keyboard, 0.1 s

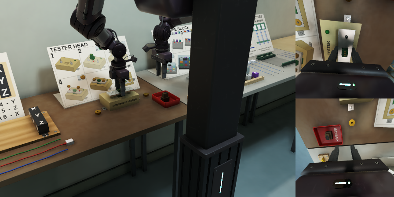R 62 485 1262, 0 100 0, -55 0 84, 38. L -138 537 1174, 0 100 0, 55 0 -84, 41. Base. Camera 602, -1 44 90, 100 1 0

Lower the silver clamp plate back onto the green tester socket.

L> f2 x10
